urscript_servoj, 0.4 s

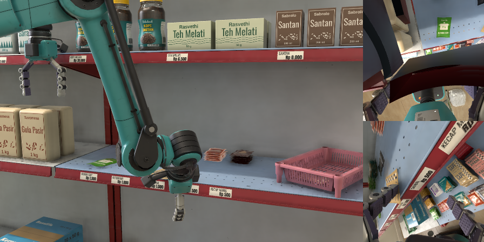R joints 48 73 163 46 81 8, 550 -486 578, 64 36 -68, -59 -34 -73, 116. L joints -26 31 121 0 90 26, 540 -72 843, 0 0 -100, 0 -100 0, 116. Torso joints 18. Camera -350 -863 935, 92 36 -15, 37 -93 -1
servoj([0.8416, 1.2747, 2.8435, 0.8070, 1.4114, 0.1434]) # right
rq_move(0) # right
servoj([-0.4565, 0.5463, 2.1051, -0.0002, 1.5699, 0.4562]) # left
rq_move(0) # left
set_torso([0.018])

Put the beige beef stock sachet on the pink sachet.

servoj([0.8552, 1.2805, 2.8544, 0.8122, 1.4292, 0.1300]) # right
servoj([-0.4562, 0.5469, 2.1042, -0.0008, 1.5703, 0.4557]) # left
